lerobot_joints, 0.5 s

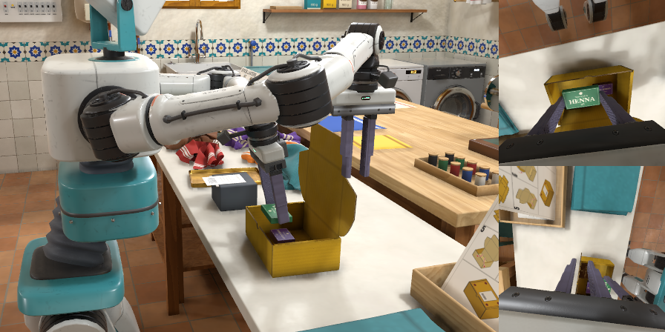R joints 105 34 -89 81 -79 101 -39, 518 -196 248, 0 0 -100, -100 5 0, 28. L joints 87 6 -88 101 -104 94 92, 406 -48 120, 20 0 -98, 5 100 1, 84. Torso joints 351. Base. Camera 0 -1149 578, 28 91 -29, 96 -29 1
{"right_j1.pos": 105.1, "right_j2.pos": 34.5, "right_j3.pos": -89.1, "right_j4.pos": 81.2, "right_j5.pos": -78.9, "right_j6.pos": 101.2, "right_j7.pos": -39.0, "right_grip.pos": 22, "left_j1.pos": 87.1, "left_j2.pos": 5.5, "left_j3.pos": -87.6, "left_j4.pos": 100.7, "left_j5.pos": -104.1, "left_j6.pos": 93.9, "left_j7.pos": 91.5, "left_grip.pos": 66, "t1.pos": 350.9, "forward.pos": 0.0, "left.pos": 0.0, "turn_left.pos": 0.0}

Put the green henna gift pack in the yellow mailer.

{"right_j1.pos": 104.9, "right_j2.pos": 34.5, "right_j3.pos": -89.2, "right_j4.pos": 81.3, "right_j5.pos": -79.0, "right_j6.pos": 101.0, "right_j7.pos": -39.0, "right_grip.pos": 22, "left_j1.pos": 79.5, "left_j2.pos": 2.3, "left_j3.pos": -96.6, "left_j4.pos": 95.3, "left_j5.pos": -113.2, "left_j6.pos": 84.8, "left_j7.pos": 92.4, "left_grip.pos": 61, "t1.pos": 353.2, "forward.pos": -0.1, "left.pos": 0.0, "turn_left.pos": 0.0}
